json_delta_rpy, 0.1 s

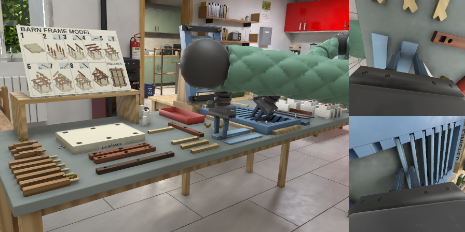R 719 34 34, 58 0 -82, 82 1 58, 16. L 644 336 21, 0 0 -100, 100 0 0, 35. Base. Camera -177 1186 364, 78 -58 -23, -59 -80 3

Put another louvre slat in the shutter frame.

{"right": {"position": {"x": -5.6, "y": 0.5, "z": 7.8}}, "left": {"position": {"x": 1.0, "y": -0.4, "z": 8.7}, "grip": 0.23}}
